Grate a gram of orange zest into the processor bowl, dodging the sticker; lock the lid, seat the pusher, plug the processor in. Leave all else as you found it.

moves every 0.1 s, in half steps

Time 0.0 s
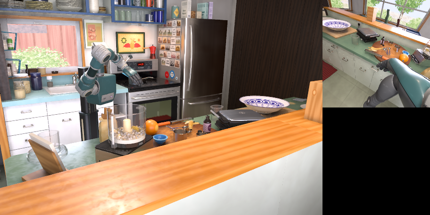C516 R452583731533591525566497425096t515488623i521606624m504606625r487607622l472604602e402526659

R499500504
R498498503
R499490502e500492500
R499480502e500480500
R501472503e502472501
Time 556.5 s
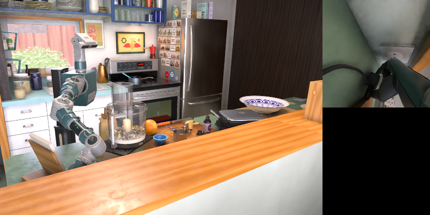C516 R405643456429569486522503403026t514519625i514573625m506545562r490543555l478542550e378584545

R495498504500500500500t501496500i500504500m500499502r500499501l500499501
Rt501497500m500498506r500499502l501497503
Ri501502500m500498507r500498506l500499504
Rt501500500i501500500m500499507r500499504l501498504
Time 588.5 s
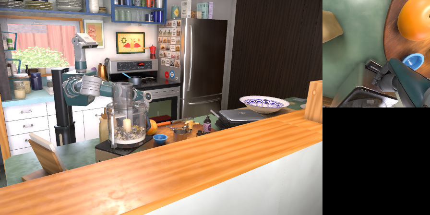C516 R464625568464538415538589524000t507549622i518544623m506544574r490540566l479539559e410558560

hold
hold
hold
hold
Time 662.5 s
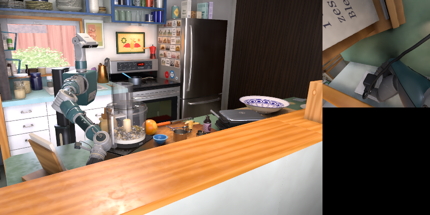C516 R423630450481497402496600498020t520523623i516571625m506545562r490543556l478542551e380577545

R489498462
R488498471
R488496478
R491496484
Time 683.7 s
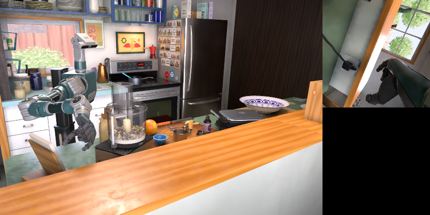C516 R418594464463541416592506462048t515504625i515590625m506543574r490540566l479539560e339585547

R488468507508518469500
R488466507510518471500t500498500i500502500
R490468508511518469500
R489468509509518468500t500497500i501502500
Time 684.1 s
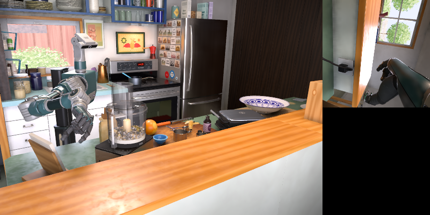C516 R415589466463555425586488449052t515501625i515593625m506543574r490540566l479539560e340585547

R487466513508516469500
R486466514508516469500t500497500i500503500
R486466517508516469500
R486464522511516469500t500498500i500503500
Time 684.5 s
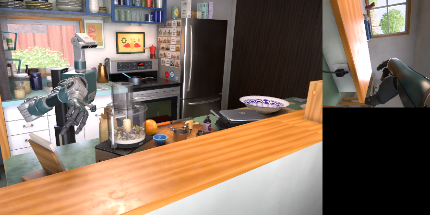C516 R413582469469568433574473438057t515498625i515596625m506543574r490540566l479539560e340586547

R485462526511516469500t500498500e504510501
R483460532509516468500t500497500i500503500e504512501
R483458544509514468500e499510502
R481456554511514469500t500497500i500502500e498514503
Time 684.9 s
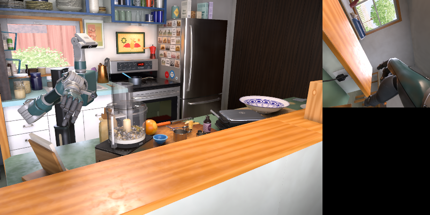C516 R410575474479578441560463429061t515495625i515599625m506543574r490540566l479539560e340588548

R478450569509512468500t500497500i500502500
R477448581511510466500i500502500
R476448587511508466500t500497499i500503499
R476448587512508467500
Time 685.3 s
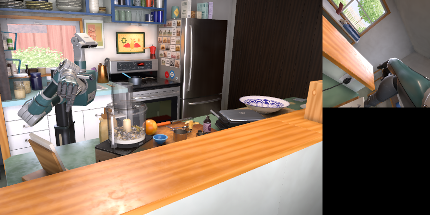C516 R407565490496586449543455422066t515492624i515602625m506543574r490540566l479539560e339591549

R476448587512510467500t500496499i500504499
R479452582511510469500e518500495
R487470552508506481500
R497488519
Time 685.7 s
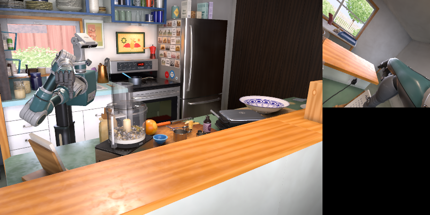C516 R402555508514588455526453416072t515488623i515605624m506543574r490540566l479539560e342591548

hold
hold
hold
hold
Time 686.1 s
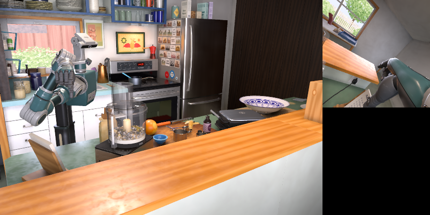C516 R402555508514588456526453415072t515488623i515606624m506543574r490540566l479539560e342591548

R502498504
hold
hold
R499500502
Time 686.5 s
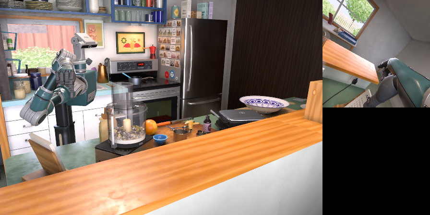C516 R403554508514589456526453415072t515488623i515606624m506543574r490540566l479539560e342590548

hold
hold
hold
hold
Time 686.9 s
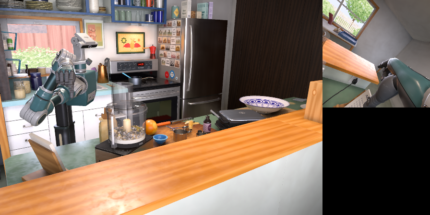C516 R403555508514589456526453415072t515488623i515606624m506543574r490540566l479539560e342590548

hold
hold
hold
hold
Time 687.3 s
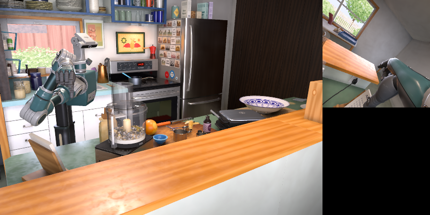C516 R403555508514589456526453415072t515488623i515606624m506543574r490540566l479539560e342590548

hold
hold
hold
R501498503
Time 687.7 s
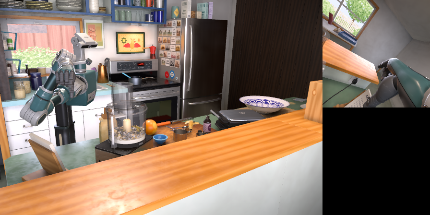C516 R403555508514589456526453415072t515488623i515606624m506543574r490540566l479539560e342590548

hold
hold
hold
hold
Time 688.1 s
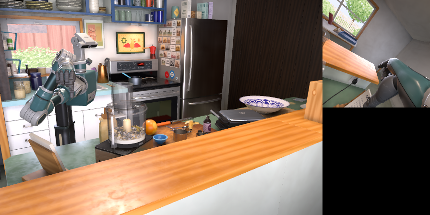C516 R403555508514589456526453415072t515488623i515606624m506543574r490540566l479539560e342590548

hold
hold
hold
hold
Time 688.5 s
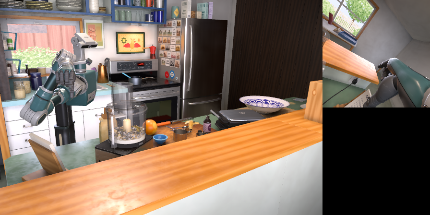C516 R403555508514589456526453415072t515488623i515606624m506543574r490540566l479539560e342590548

hold
hold
hold
hold
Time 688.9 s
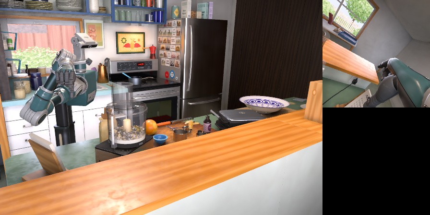C516 R403555508514589456526453415072t515488623i515606624m506543574r490540566l479539560e342590548

hold
hold
hold
hold
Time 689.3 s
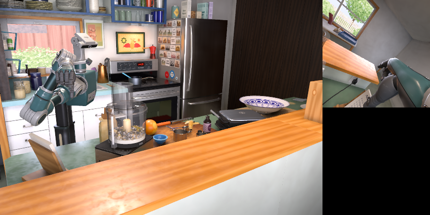C516 R403555508514589456526453415072t515488623i515606624m506543574r490540566l479539560e342590548

hold
hold
hold
hold
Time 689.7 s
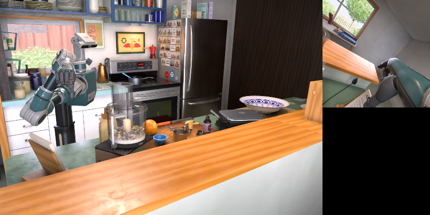C516 R403555508514589456526453415072t515488623i515606624m506543574r490540566l479539560e342590548

hold
hold
hold
hold
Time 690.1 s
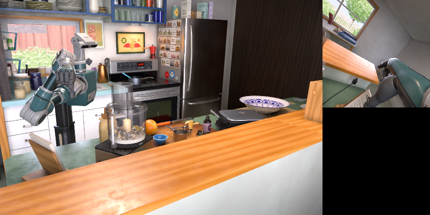C516 R403555508514589456526453415072t515488623i515606624m506543574r490540566l479539560e342590548

hold
hold
hold
hold
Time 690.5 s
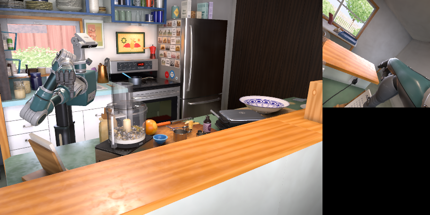C516 R403555508514589456526453415072t515488623i515606624m506543574r490540566l479539560e342590548

hold
hold
hold
hold
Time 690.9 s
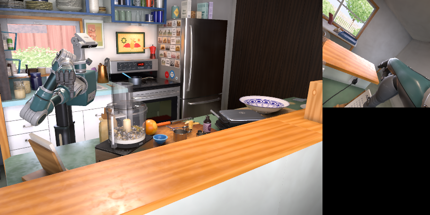C516 R403555508514589456526453415072t515488623i515606624m506543574r490540566l479539560e342590548

hold
hold
hold
hold
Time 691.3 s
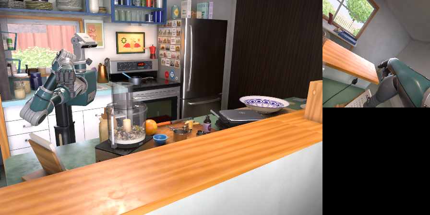C516 R403555508514589456526453415072t515488623i515606624m506543574r490540566l479539560e342590548

hold
hold
hold
hold
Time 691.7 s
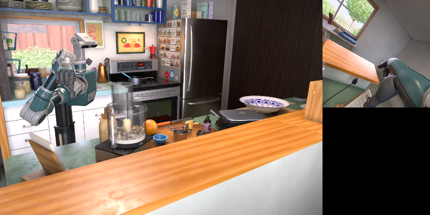C516 R403555508514589456526453415072t515488623i515606624m506543574r490540566l479539560e342590548

hold
hold
hold
hold
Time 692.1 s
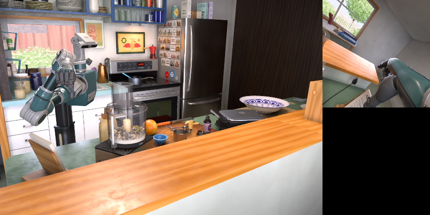C516 R403555508514589456526453415072t515488623i515606624m506543574r490540566l479539560e342590548

hold
hold
hold
hold
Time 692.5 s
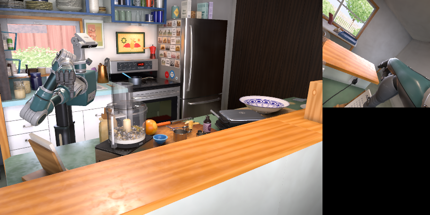C516 R403555508514589456526453415072t515488623i515606624m506543574r490540566l479539560e342590548

hold
hold
hold
hold
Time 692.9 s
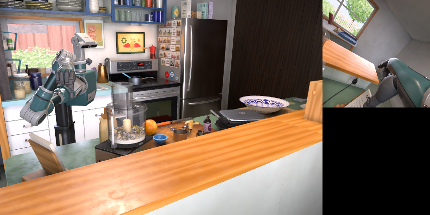C516 R403555508514589456526453415072t515488623i515606624m506543574r490540566l479539560e342590548

hold
hold
hold
hold
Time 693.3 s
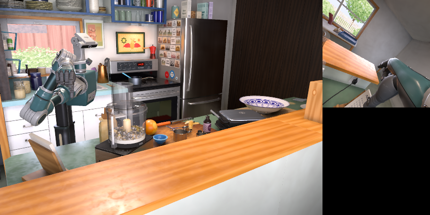C516 R403555508514589456526453415072t515488623i515606624m506543574r490540566l479539560e342590548

hold
hold
hold
hold
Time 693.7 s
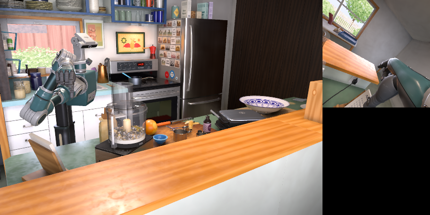C516 R403555508514589456526453415072t515488623i515606624m506543574r490540566l479539560e342590548

hold
hold
hold
hold
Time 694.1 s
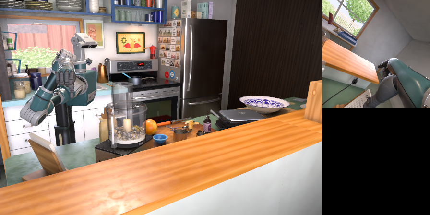C516 R403555508514589456526453415072t515488623i515606624m506543574r490540566l479539560e342590548

hold
hold
hold
hold
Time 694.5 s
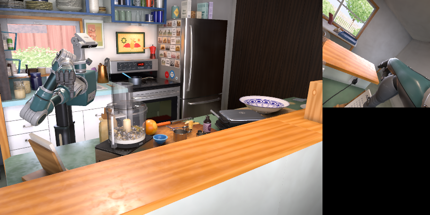C516 R403555508514589456526453415072t515488623i515606624m506543574r490540566l479539560e342590548

hold
hold
hold
hold
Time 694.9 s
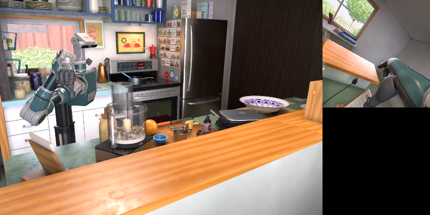C516 R403555508514589456526453415072t515488623i515606624m506543574r490540566l479539560e342590548

hold
hold
hold
hold
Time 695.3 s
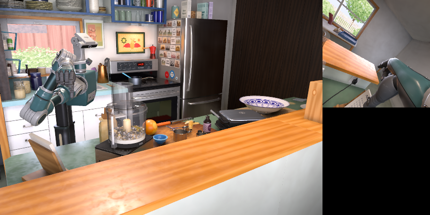C516 R403555508514589456526453415072t515488623i515606624m506543574r490540566l479539560e342590548

hold
hold
hold
hold
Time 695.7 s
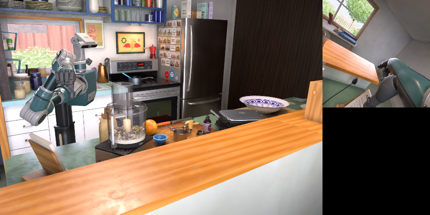C516 R403555508514589456526453415072t515488623i515606624m506543574r490540566l479539560e342590548

hold
hold
hold
hold
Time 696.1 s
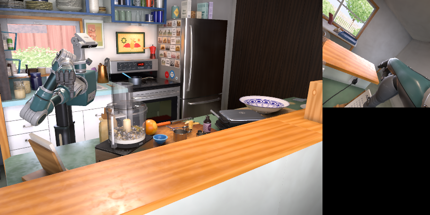C516 R403555508514589456526453415072t515488623i515606624m506543574r490540566l479539560e342590548

hold
hold
hold
hold
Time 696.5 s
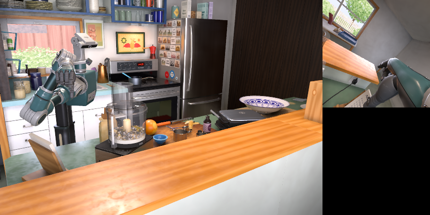C516 R403555508514589456526453415072t515488623i515606624m506543574r490540566l479539560e342590548

hold
hold
hold
hold
